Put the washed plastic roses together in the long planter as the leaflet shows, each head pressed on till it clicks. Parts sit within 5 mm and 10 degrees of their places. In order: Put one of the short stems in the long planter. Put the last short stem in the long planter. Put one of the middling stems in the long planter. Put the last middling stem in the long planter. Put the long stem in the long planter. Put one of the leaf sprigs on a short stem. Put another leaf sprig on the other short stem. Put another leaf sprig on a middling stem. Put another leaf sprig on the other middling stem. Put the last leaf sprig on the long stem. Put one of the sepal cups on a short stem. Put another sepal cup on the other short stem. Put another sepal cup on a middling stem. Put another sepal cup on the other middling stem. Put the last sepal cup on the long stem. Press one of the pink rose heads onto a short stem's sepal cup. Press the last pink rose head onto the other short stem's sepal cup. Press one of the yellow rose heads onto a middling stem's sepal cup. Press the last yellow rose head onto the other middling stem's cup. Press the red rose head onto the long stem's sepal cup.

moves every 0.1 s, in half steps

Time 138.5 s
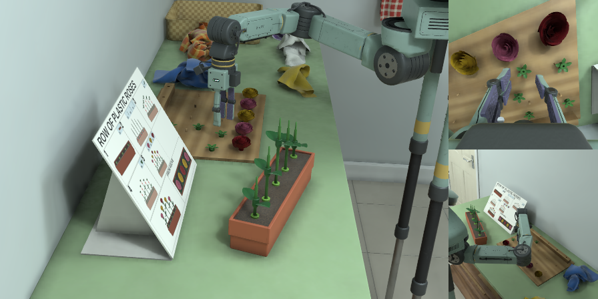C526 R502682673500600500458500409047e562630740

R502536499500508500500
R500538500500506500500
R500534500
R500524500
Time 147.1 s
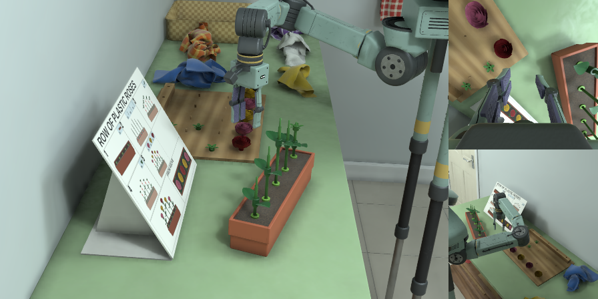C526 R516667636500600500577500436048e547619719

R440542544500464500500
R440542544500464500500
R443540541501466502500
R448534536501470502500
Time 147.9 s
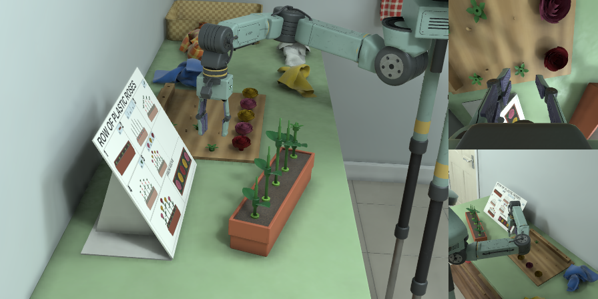C526 R496680650500600499596499472048e548630724

R496502502
hold
hold
hold
R500508500501504502500
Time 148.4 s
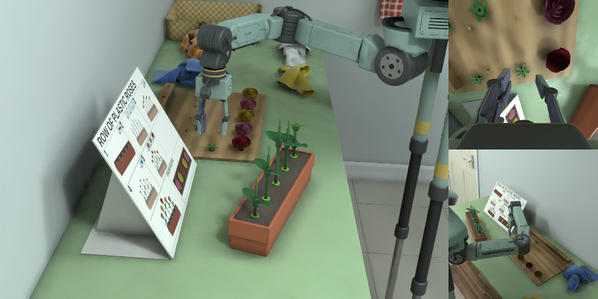C526 R496681650500600500596500472048e548630724

R500518500500508500500
R500530500500508500500
R500536500
R500536500500502500500
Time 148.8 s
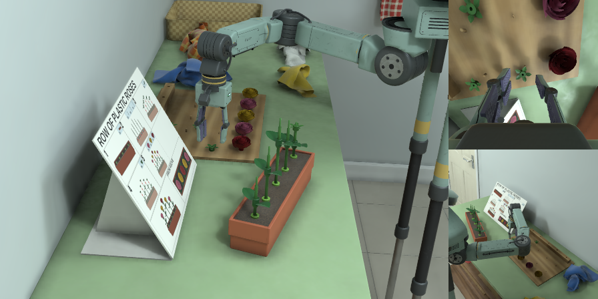C526 R496686650500600500595500468048e548632724

R500532500
R499522498
R500514500
R500506500
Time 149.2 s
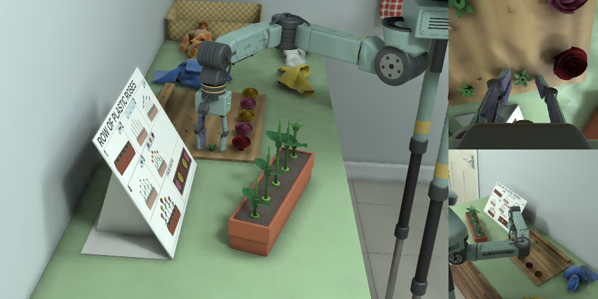C526 R496692650500600500595500467048e548635724

hold
R500500500500500500460
R500500500500500500460
R500500500500500500460
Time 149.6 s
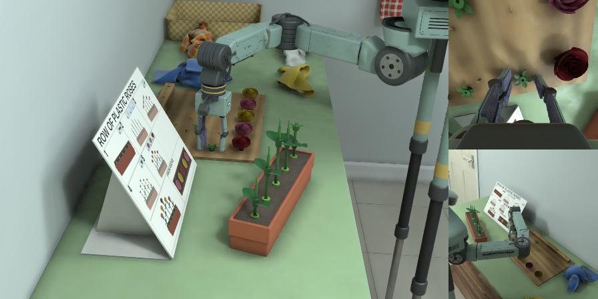C526 R496692650500600500595500467042e548635724

R500500500500500500460
R500500500500500500464
hold
hold
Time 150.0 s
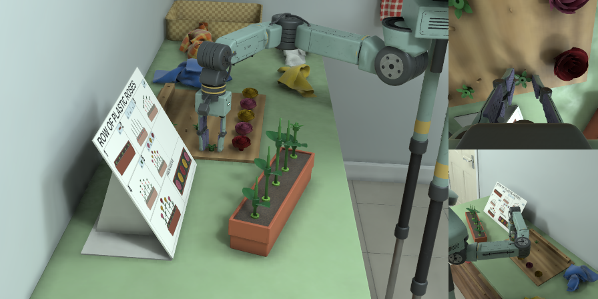C526 R496692650500600500595500467033e548635724

hold
hold
hold
R501476497
R501452491
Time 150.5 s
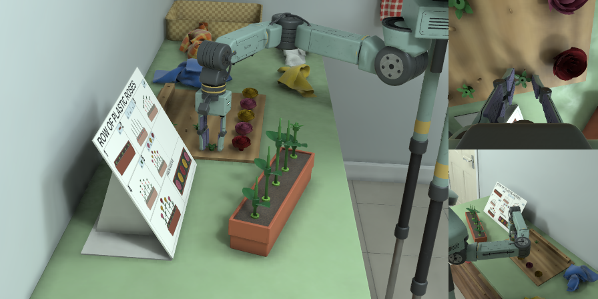C526 R496690650500600500595500467033e548634724

R506444467500498500500
R510448440500496500500
R512456417502494499500
R514464408502492499500e465482430
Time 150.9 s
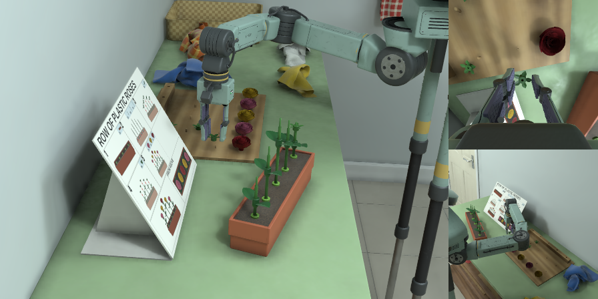C526 R498679638500600500595500470033e543627716

R516470403500492500500e466492427
R516472403498492501500e470488426
R515472405498492501500
R515472405500492500500
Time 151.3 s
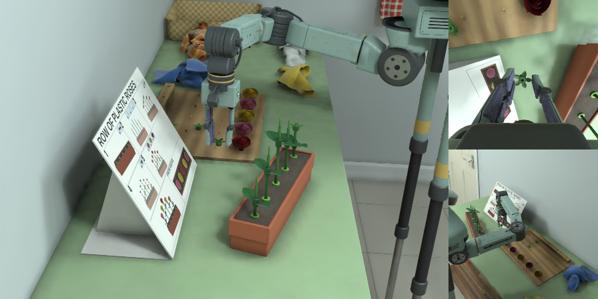C526 R501673620500600500597500475033e536624699

R516470403500492500500
R516470403498492501500
R514470403498492501500
R514470403498492501500
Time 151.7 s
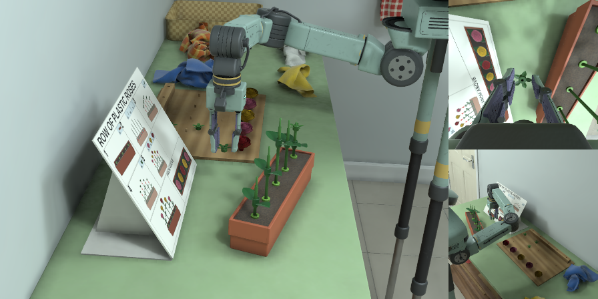C526 R504665596500600500598500482033e533620680

R516472403500492500500
R517472404501494502500
R515470405499494503500
R516470403498492501500
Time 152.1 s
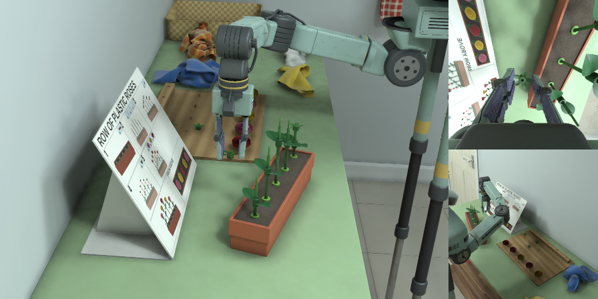C526 R508659575500600501599500487033e534616658

R514470403498492501500
R515470405499492503500
R512476419499494503500
R509480433498494501500
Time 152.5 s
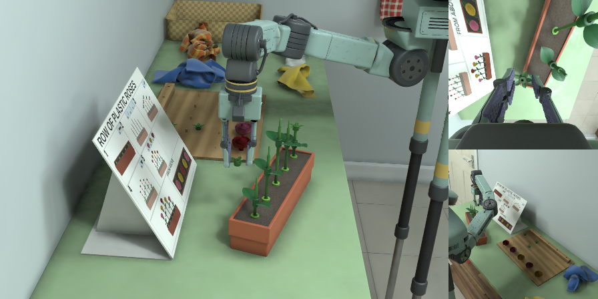C526 R511653557501600501600499493033e542613637

R506486452
R504492472499498503500
R501496487
hold
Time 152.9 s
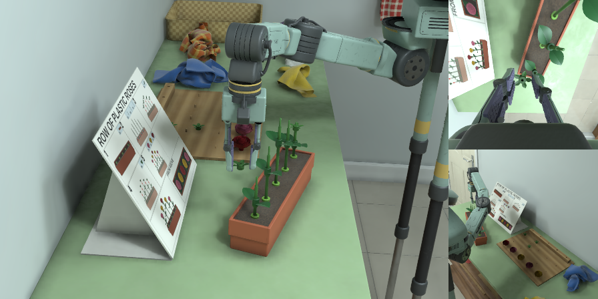C526 R512651548500600500600500495033e546612628

hold
hold
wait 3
R513502495
R523502488
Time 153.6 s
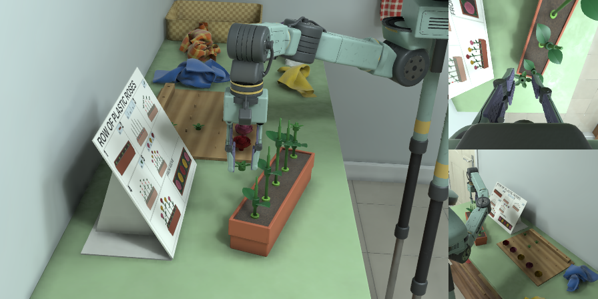C526 R514651547500600500600500495033e546613628

R531504485
R533504486
R528504489
R519502492
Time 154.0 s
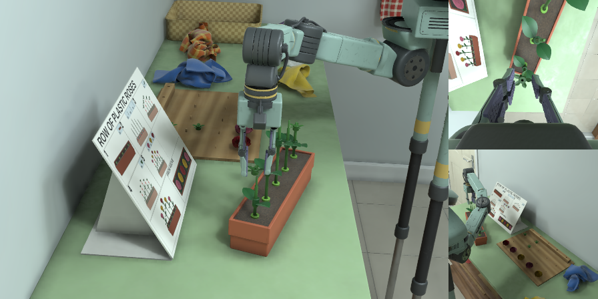C526 R519652544500600500600500495033e546613628

R509504496
R503506497
R500506500
R500506500
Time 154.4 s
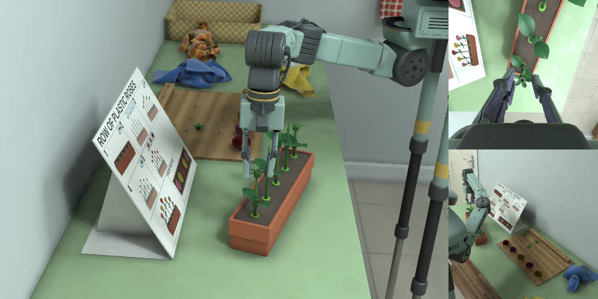C526 R521653544500600500600500495033e546613628

R498506501
R500506500
R500504500
hold
hold
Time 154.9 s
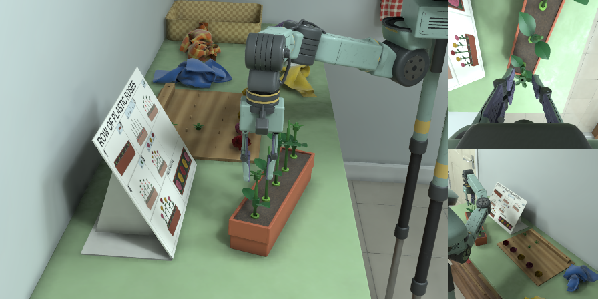C526 R520654544500600500600500495033e546614628

hold
R500510500
R500518500
R500518500
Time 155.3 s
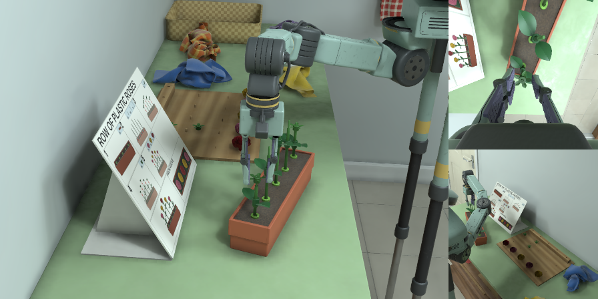C526 R520656544500600500600500495033e545615628

R500514500
R500510500
R500506500500500500511
hold
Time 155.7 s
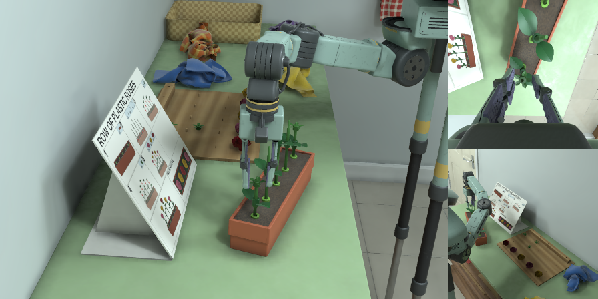C526 R520658544500600500600500495036e545616629

hold
hold
hold
hold
R500474500
